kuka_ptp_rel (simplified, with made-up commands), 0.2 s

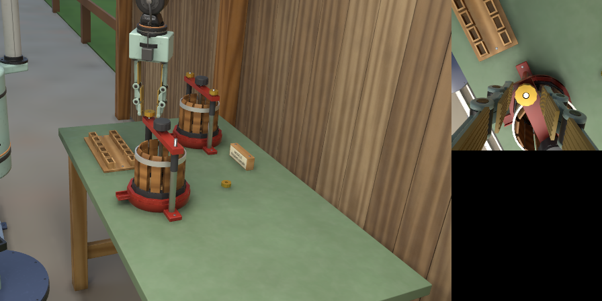R joints -41 32 129 5 18 -89, 461 392 263, -1 3 -100, 82 57 0, 46. Torso joints 239. Base. Camera 1622 -680 832, -57 72 -40, 76 65 9

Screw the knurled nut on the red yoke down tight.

PTP_REL {A1 -0.22, A2 0.09, A3 -0.31, A4 -1.22, A5 0.63, A6 -15.05}
